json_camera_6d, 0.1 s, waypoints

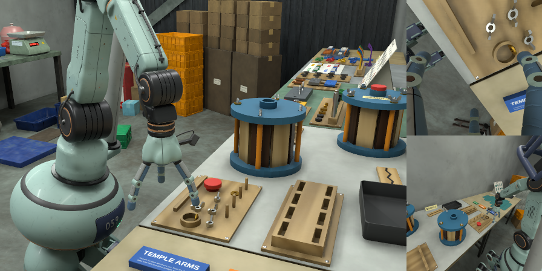R -94 135 960, -1 94 34, 14 34 -93, 142, tips 0 -82 146, 71 40 147, -70 41 147. Base. Camera 516, 0 -94 -33
{"arm": {"position": [-0.094, 0.135, 0.960], "rotation": [0.990, -0.037, 0.133, 0.137, 0.342, -0.930], "gripper": 0.142, "thumb": [0.000, -0.082, 0.146], "index": [0.071, 0.040, 0.147], "middle": [-0.070, 0.041, 0.147]}, "base": [0.000, 0.000, 0.000]}

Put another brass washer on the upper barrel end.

{"arm": {"position": [-0.088, 0.136, 0.958], "rotation": [0.994, -0.040, 0.100, 0.108, 0.346, -0.932], "gripper": 0.119, "thumb": [0.000, -0.067, 0.147], "index": [0.057, 0.032, 0.147], "middle": [-0.058, 0.033, 0.147]}, "base": [0.000, 0.000, 0.001]}
